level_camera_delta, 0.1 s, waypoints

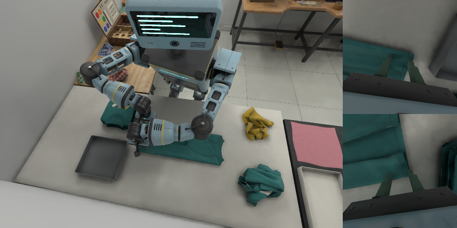R -173 909 482, -1 100 0, -98 -1 19, 44. L -197 910 333, -1 100 0, -98 -1 18, 44. Base. Camera 1741, -3 86 52, 100 3 0

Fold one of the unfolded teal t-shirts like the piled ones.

R500509500500500500500 L500509500500500500501 B500500500
